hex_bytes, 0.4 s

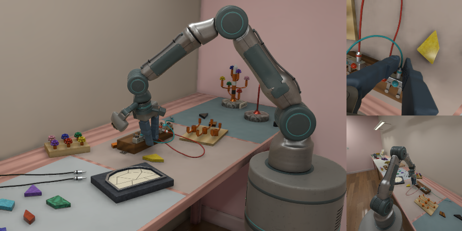R -68 557 1481, 18 96 19, -56 26 -78, 12. Base. Camera 604, 1 29 96, 100 -3 0

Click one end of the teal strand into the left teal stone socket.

7EE7376016CC6EF8769837FD800803
